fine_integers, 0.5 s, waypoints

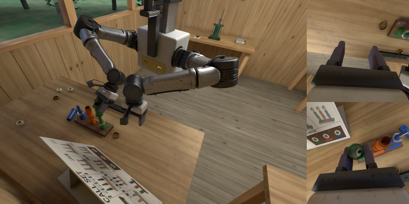R 573 47 176, 71 -4 -70, -5 -100 0, 29. L 524 243 200, 0 0 -100, 21 -98 0, 60. Base. Camera 828 548 692, -61 -43 -67, -62 78 6
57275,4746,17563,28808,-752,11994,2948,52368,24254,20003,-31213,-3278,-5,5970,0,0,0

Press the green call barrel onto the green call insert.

57292,4635,15456,28806,-745,11939,103,52366,24237,19993,-31217,-3279,-3,5970,-20,-3,1
